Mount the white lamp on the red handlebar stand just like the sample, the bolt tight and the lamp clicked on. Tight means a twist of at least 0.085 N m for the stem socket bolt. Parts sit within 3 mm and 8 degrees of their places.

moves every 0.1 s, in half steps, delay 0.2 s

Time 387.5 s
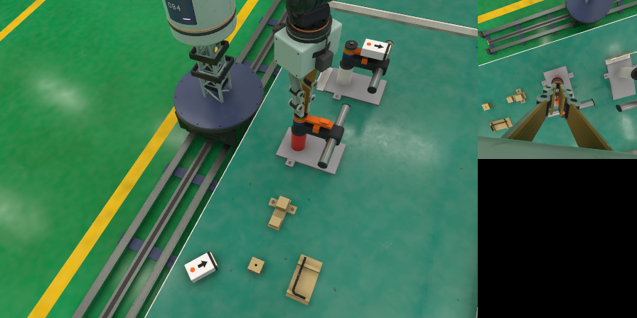C558 R524682402500600499577500563008e488511474

hold
R500502500502498499510
R500502500500498500508
R500502500500500500500
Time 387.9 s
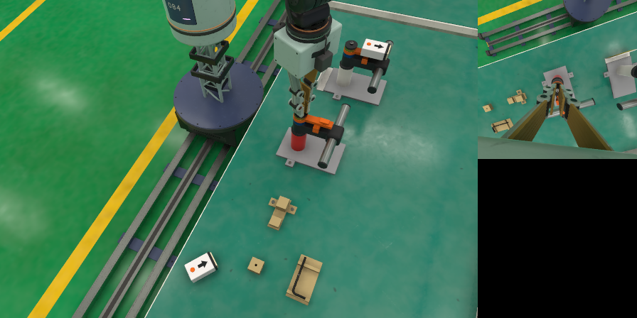C558 R524682402500600499578500562008e488511475

hold
R499502498500492500500
R500500500500462500500
R500500500500432500500
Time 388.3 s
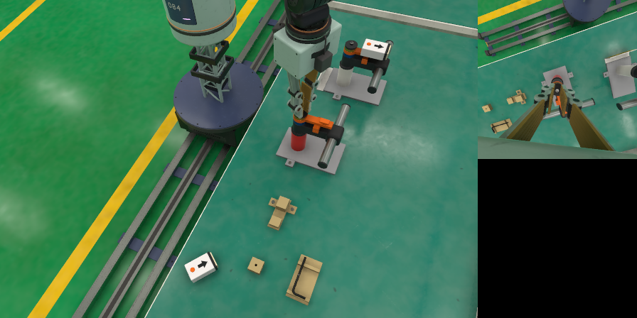C558 R524682402500600500578500562016e488511474

R500500500500420500500
R500500500500418500500
R500500500500418500500
R500500500500418500500
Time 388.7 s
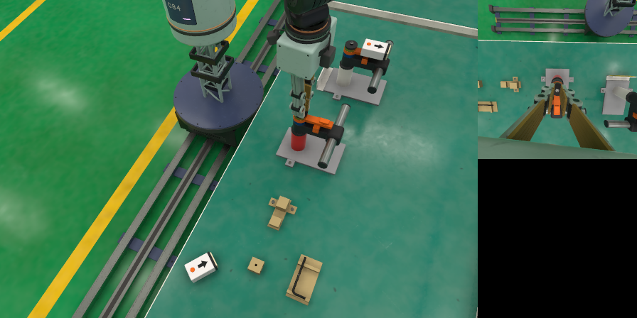C558 R524682402500600500547500588016e488511474

R500500500500418500500
R500500500500418500500
R500500500500418500500
R500500500500418500500
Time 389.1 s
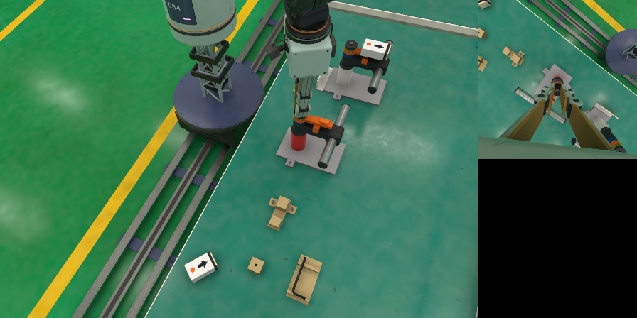C558 R524682402500600500487500599016e488512474

R500500500500420500500
R500500500500420500500
R500502500500418500500
R500500500500418500500
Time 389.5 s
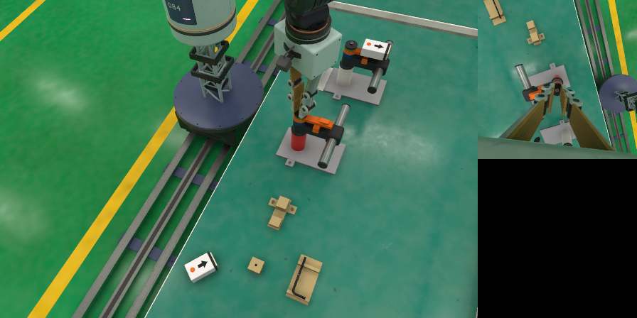C558 R524682402500600500433500574016e488512474

R500500500500418500500
R500500500500418500500
R500502500500418500500
R500500500500418500500
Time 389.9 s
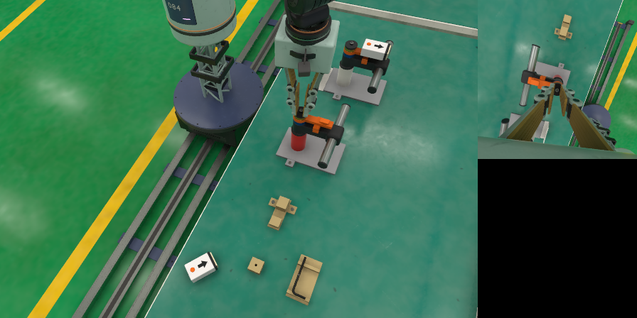C558 R524682402500600500402500522016e488512474

R500500500500418500500
R500502500500420500500
R500500500500420500500
R500500500500418500500
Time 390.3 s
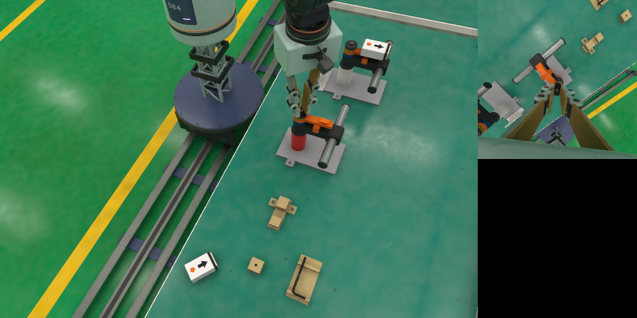C558 R524682402500600500408500462016e488512474

R500502500500418500500
R500502500500418500500
R500500500500418500500
R500500500500418500500
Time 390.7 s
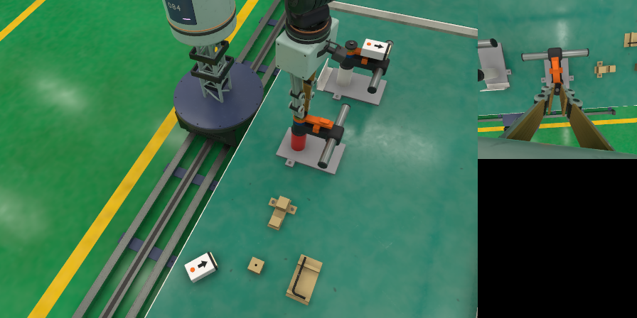C558 R524682402500600500445500416016e488512474

R500500500500420500500
R500500500500440500500
R500500500500472500500
hold
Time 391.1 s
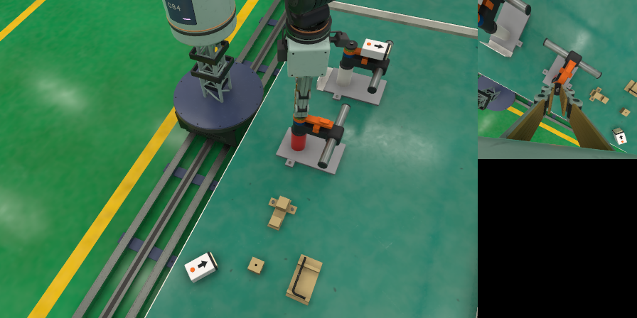C558 R524682402500600500503500400016e488512474

hold
R500500500500500500484
hold
hold
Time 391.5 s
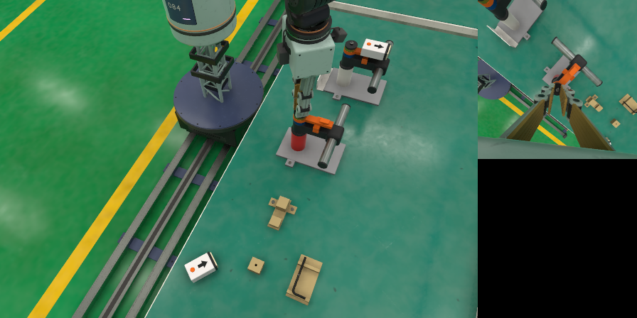C558 R524682402500600500516500401016e488512474

hold
R501502502500510500500
R501502502500538500500
R500502500500566500500
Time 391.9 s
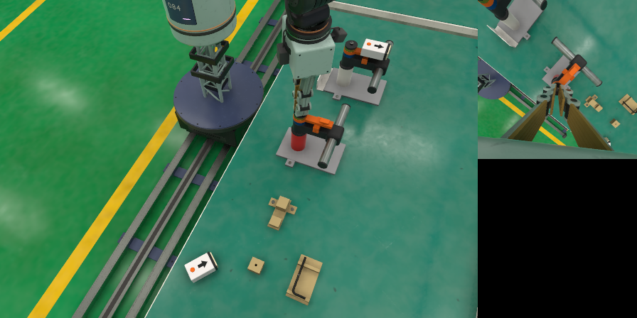C558 R524682402500600500515500401008e488512474

R500502500500580500500
R500502500500584500500
R500502500500584500500
R500502500500582500500
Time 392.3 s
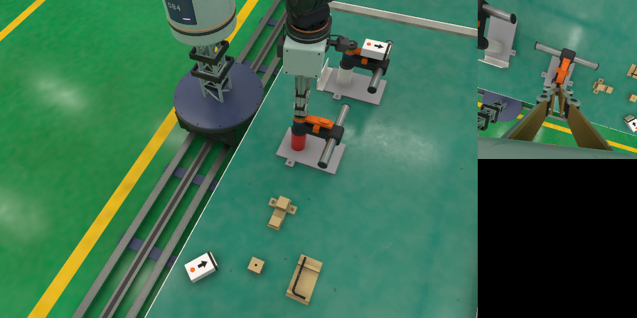C558 R524682402500600500468500405008e488512474

R500502500500582500500
R500502500500582500500
R500502500500582500500
R500500500500582500500
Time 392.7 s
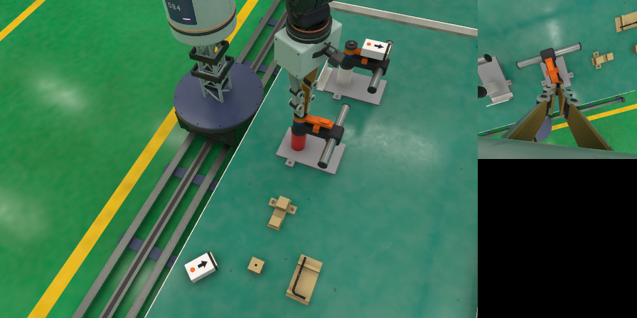C558 R524682402500600500419500442008e488512474

R499500498500582500500
R499500498499582498500
R499500498499582498500
R499500498500582500500
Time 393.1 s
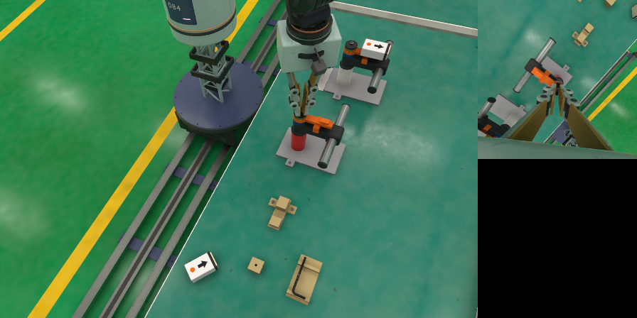C558 R524682402500600500400500499008e488512474

R499500498501582502500
R499500498500582500500
R499500498499582498500
R497500500500582500500
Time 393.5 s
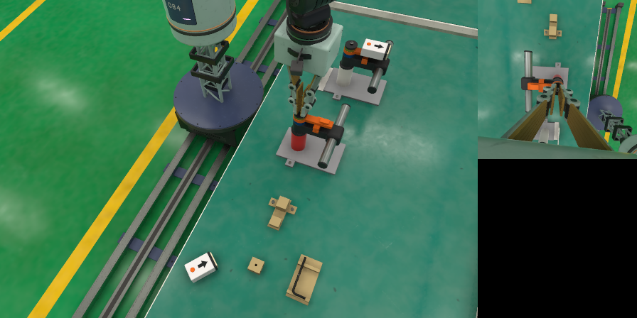C558 R524682402500600500418500557008e488512474

R497500500501582502500
R497502500500574503500
R497502500500546500500
hold
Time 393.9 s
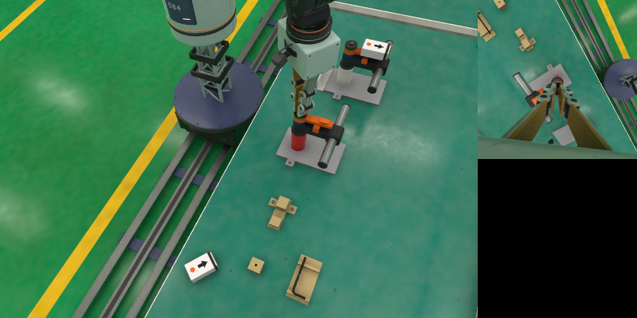C558 R524682402500600500464500593008e488512474

hold
R497502500498506501500
R497502500500534503500
R497502500501564502500
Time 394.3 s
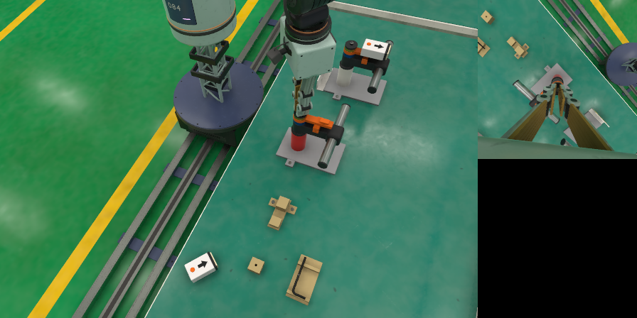C558 R524682402501600500478500597008e488512474

R497502500500564500500
R498502501500536500500
hold
hold
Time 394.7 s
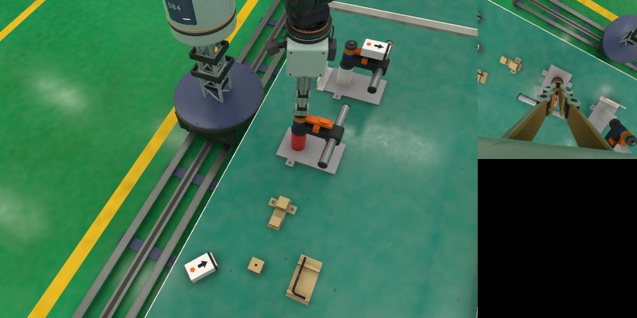C558 R524682402501600500515500599008e488512474

R497502500500534500500
R497502500499568498500
R498502501500566500500
R500502500501536502500
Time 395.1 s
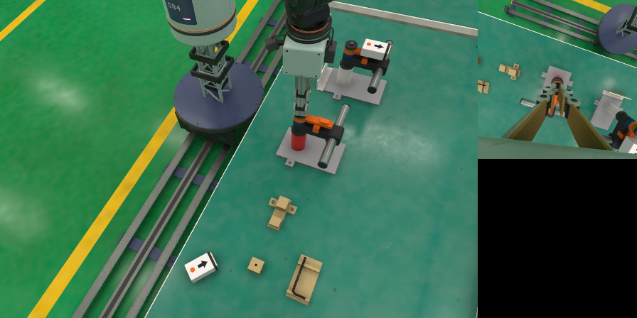C558 R524682402501600500533500594008e488512474

hold
hold
R500500500499498498540
R499496498500498500540
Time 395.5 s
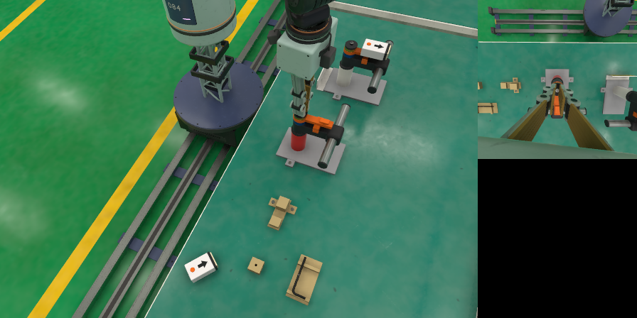C558 R524682402500600500554500584008e488512474

R492478491500500500540
R484462477500498500540
R462462451500488500533
R444480427500476500500
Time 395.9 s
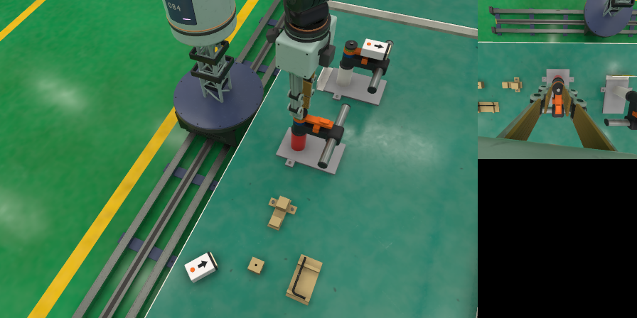C558 R523679401500600500554500584036e487511475

R432504413500472500500
R431514412500472500500
R434522415498472501500
R434528415497472503500
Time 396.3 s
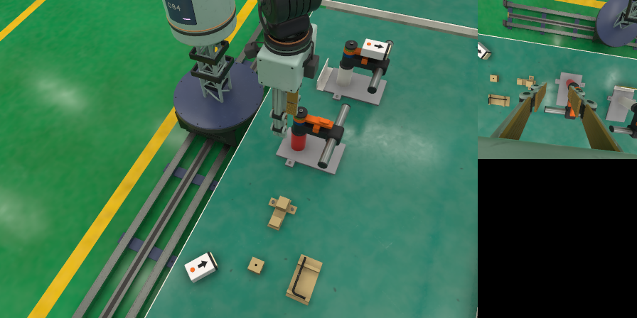C558 R511676386501600501540499592062e480513469

R433530417496472501500
R434534415496472501500
R433536417497472500500
R436538418496474501500
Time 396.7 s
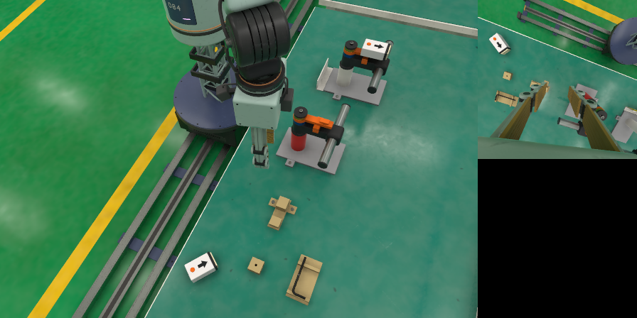C558 R498682368501600501519499598062e472523457

R435540419496474501500
R438540419496472501500
R436544418496472501500
R436544418496474501500
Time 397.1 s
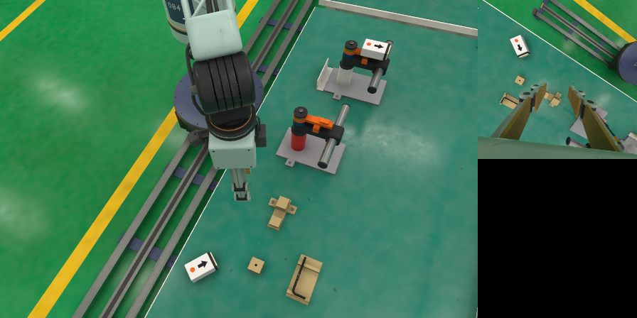C558 R484689350501600502499498600062e465536445

R438546419496474501500
R438548419496472501500
R439550421496470501500
R440550422494472500500
